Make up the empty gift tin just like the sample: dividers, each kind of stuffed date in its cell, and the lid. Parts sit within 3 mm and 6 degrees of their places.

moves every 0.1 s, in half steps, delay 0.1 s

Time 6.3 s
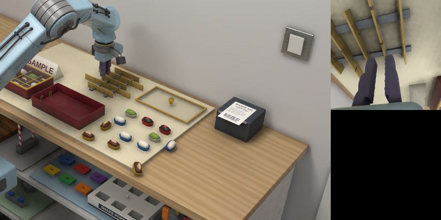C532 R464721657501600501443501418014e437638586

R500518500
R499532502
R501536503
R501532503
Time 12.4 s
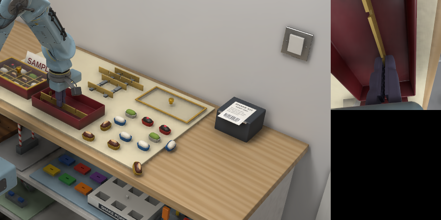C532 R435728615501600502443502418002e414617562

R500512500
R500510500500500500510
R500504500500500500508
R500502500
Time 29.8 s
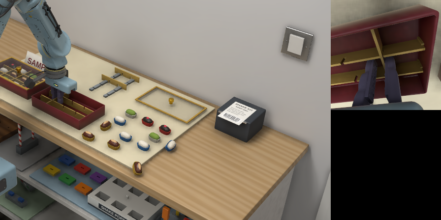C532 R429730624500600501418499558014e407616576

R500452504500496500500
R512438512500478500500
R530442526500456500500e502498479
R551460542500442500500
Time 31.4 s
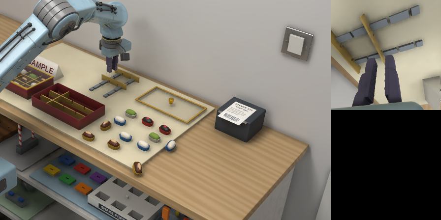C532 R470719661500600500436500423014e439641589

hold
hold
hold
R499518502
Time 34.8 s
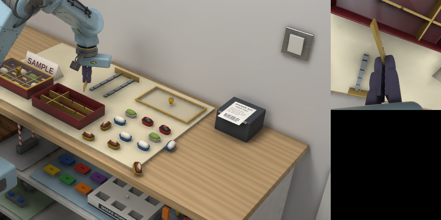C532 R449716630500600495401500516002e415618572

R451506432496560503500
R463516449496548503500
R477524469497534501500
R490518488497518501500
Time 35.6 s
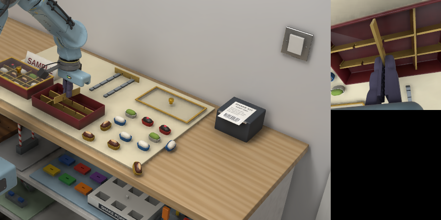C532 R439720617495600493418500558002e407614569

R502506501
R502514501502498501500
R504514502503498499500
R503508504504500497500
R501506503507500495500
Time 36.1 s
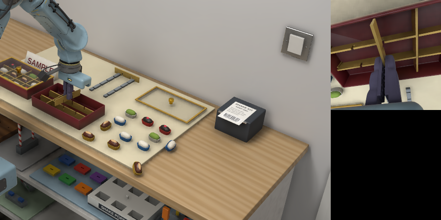C532 R440722617495600494418499557002e409615570

R500508500510500494500
R498512499508500493500
R498516499504500495500
R498516499
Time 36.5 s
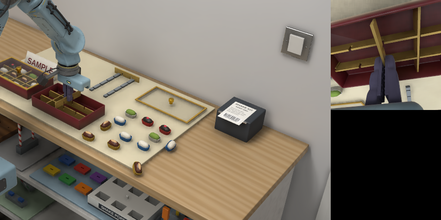C532 R440724617499600500418499557002e408614569

R501516498
R500514500
R500512500
hold
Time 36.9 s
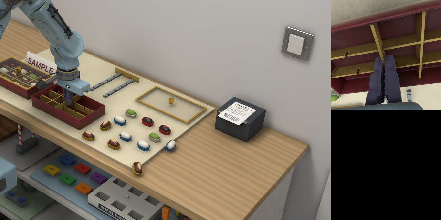C532 R440727617500600501418499557002e410615570

hold
R500500500
hold
hold
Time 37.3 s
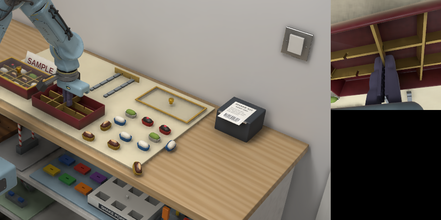C532 R440728617500600501418500557002e410616571

R500506500
R500512500
R500512500
R500508500500500500510
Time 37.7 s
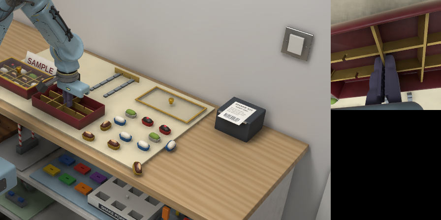C532 R440729617500600501418500557002e411616571

R500504500500500500508
hold
hold
hold
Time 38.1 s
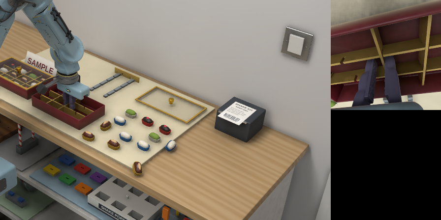C532 R440730617500600501418499557014e412617572

hold
R497476501
R499452506501504498500
R515436525501522498500
R536440549500544500500
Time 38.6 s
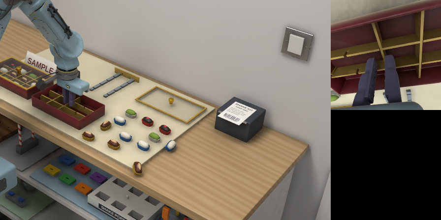C532 R440723618501600501420500560014e406614570

R556460576501560503500
R567484595499566502500
R575500603500568500500e563548566
R573502602500568500500
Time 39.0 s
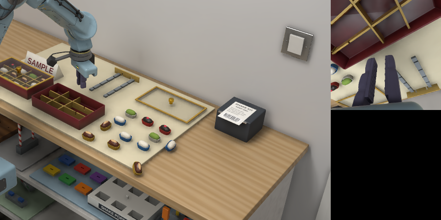C532 R450716633500600501448499585014e412618577

R574502600500570500500
R574504605500570500500
R568502598501564498500
R567500590501562498500
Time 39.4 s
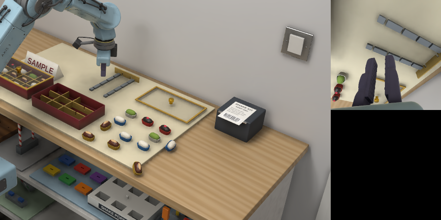C532 R466716655500600500498500600014e423630594

R561504585501558498500
R556510576500552500500
R546516562500544500500
R533528543501534498500
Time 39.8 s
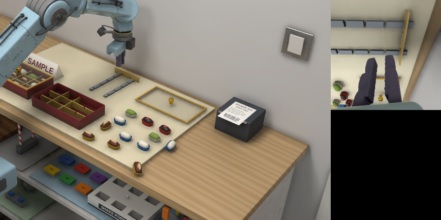C532 R479717674500600500540500591014e429647611

R518526522501522498500
R507514508503510499500
hold
R501498498500500500500
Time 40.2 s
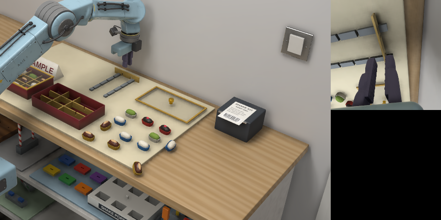C532 R483722680501600501557499582014e432656617

hold
hold
R499516497
R497534496
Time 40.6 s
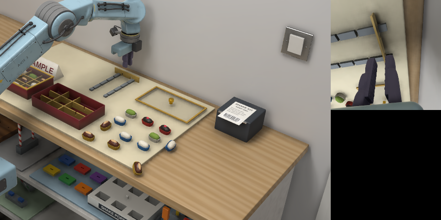C532 R483722680500600500557499582014e432657617

R497538496
R497532496e509504495
R499524497
R499518497
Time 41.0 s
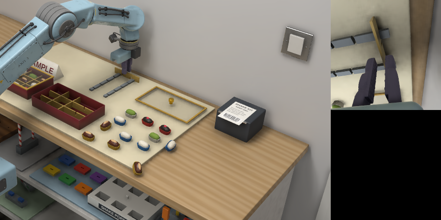C532 R483729679501600500556499583014e433657617

R499510497
R499506497
hold
hold
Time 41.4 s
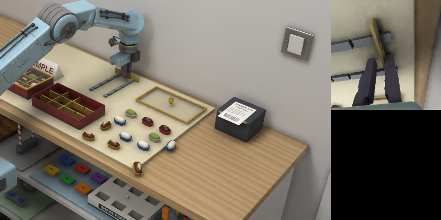C532 R483731679500600501557499582014e433658617

R500500500500500500486
hold
hold
hold
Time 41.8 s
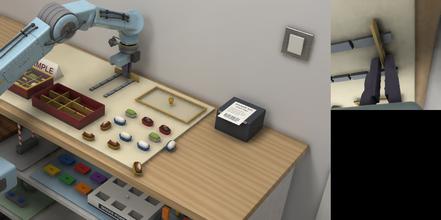C532 R483732679500600501557499582002e433658617

hold
hold
hold
hold
R500476500
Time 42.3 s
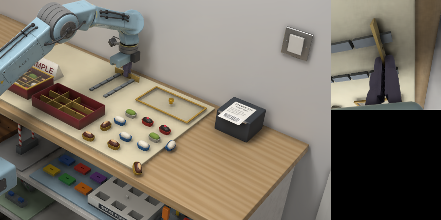C532 R483732679500600501557499582002e433658617

R497450496500496500500
R487428476502476501500
R477428451501454503500
R467450426501442503500
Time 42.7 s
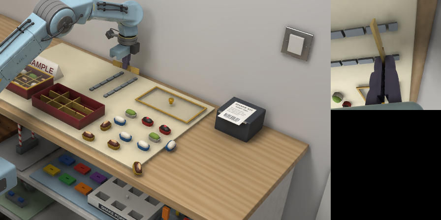C532 R481721675500600501546499589002e431652614

R457482415500442504500
R451496403500440504500
R449498395500436504500e478434412
R446498387498432504500e475440410
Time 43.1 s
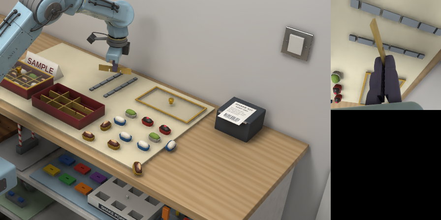C532 R472716656497600501503499600002e427635598

R445498384498430504500e468444414
R445500389498432504500
R446500387497432505500
R448500392497436505500
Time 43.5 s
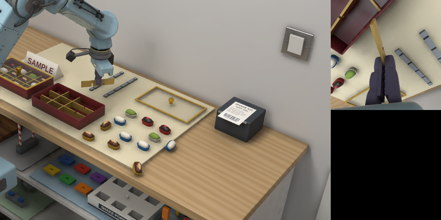C532 R460716631496600498452499588002e420623579

R451504399496440503500
R461512419497450501500
R477522451497466501500
R490522475499480502500
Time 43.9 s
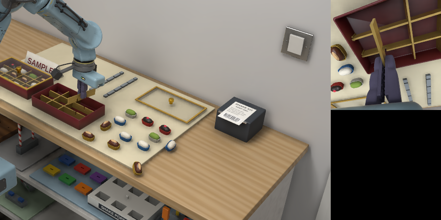C532 R451718611496600495421500562002e411615567

hold
hold
hold
hold
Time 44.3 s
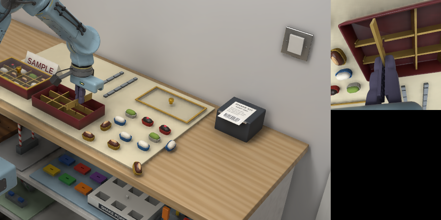C532 R451720609495600494418500557002e411615566

R500508500498500499500
R501514503
R503512504501500498500
R503508504504500497500
R502508501507500495500
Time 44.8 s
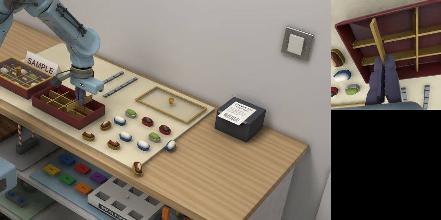C532 R451722610496600494418500557002e412616567

R500510500510500494500
R498512499509500495500
R500514500506500496500
R500516500
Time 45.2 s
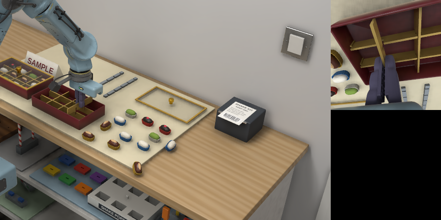C532 R451724610500600500418500557002e412616566

R498516499
R500514500
R500512500
hold
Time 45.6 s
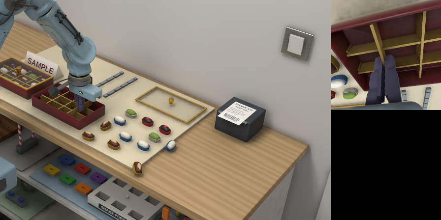C532 R451727610501600501418500557002e413617566

hold
hold
R500506500
R500512500
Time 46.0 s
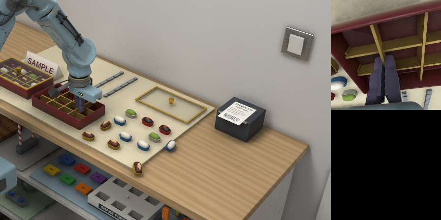C532 R451728610501600501418500557002e414617567

R500512500
R500508500500500500510
R500504500500500500508
hold
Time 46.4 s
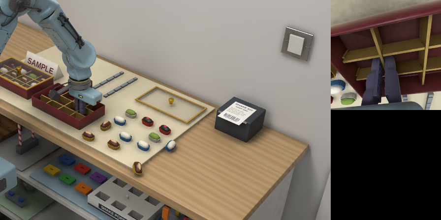C532 R451730610501600501418500557015e415618567

hold
hold
hold
R499478502
R502454501500500500534e476486482
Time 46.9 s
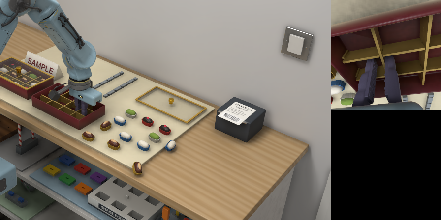C532 R451729610501600501418500557014e414617567

R522440491
R550440480500502500500
R580460468500504500500
R602486458500504500500
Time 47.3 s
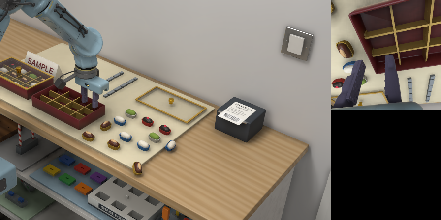C532 R458717607501600501418500557040e411615563

R616500454499504502500
R617500452
R613500455500504500500
R613502455e567546477
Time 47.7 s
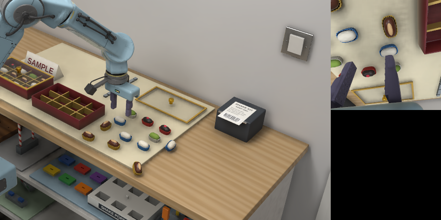C532 R486717596500600500420500560048e426623558

R607508458501504498500
R592512462
R563522475500502500500
R534528485498502499500
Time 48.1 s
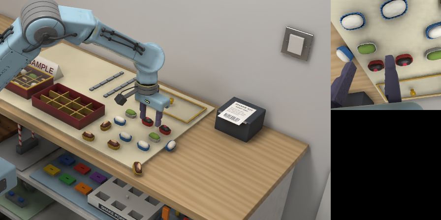C532 R504719589501600501421500561048e436631555

R514520494
hold
hold
R498516504502498501500
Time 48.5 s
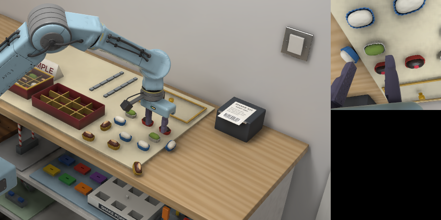C532 R507722588501600500422501562048e440634555

R496532503502496501500
R500538500
R501530498
R501522498
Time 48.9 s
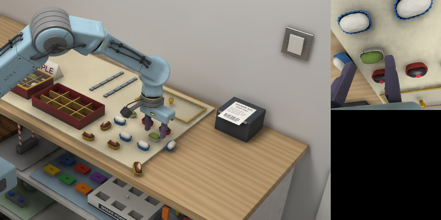C532 R507728588500600501420500561048e442636555

R501516498500500500492
R503508499
R503502499
hold
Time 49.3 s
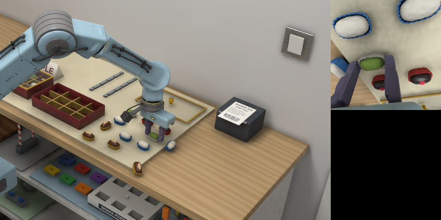C532 R507731588500600501420500561041e444638555

hold
hold
R500478500
R497454501
R479434507
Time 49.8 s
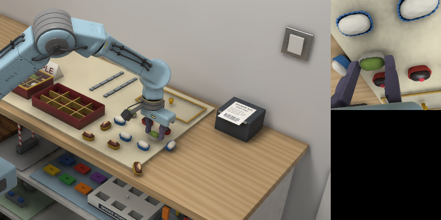C532 R507728588500600501421500561040e443637555

R455434516
R422456529500498500500
R398484537e435448506
R384496542500498500500e431452509
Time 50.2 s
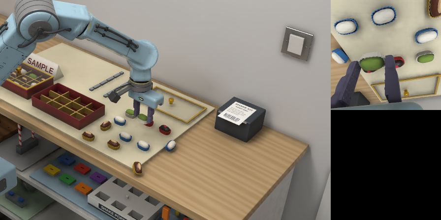C532 R492717593501600501420500560040e429625556

R382498541500498500500e431456513
R387500541
R387500541500498500500
R387500541
